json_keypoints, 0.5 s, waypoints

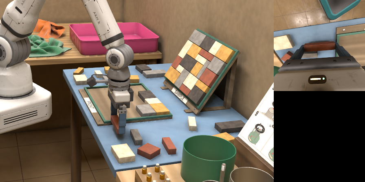R 223 -394 41, 0 0 -100, 46 89 0, 102. Camera -619 -1353 661, 64 67 -37, 73 -68 5
{"arm": {"points": [223.0, -393.2, 161.1, 195.4, -448.0, 41.2, 251.3, -339.5, 41.0]}}

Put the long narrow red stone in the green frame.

{"arm": {"points": [309.9, -340.9, 194.7, 285.2, -392.8, 75.0, 335.6, -290.6, 74.5]}}
